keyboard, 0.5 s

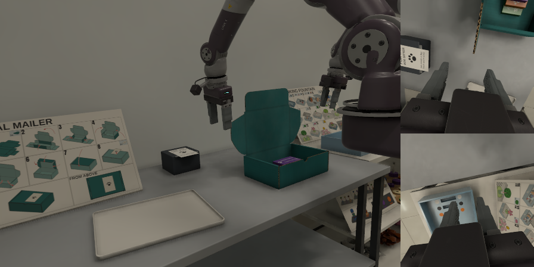R 542 149 1175, -19 98 6, -51 -15 85, 35. L 56 146 881, 5 98 19, 51 14 -85, 66. Base. Camera 1153, -1 20 98, 100 7 0

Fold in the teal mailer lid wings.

R> a55 s35 k1 j1 z10 L> d16 f1 w4 i2 l4 x13
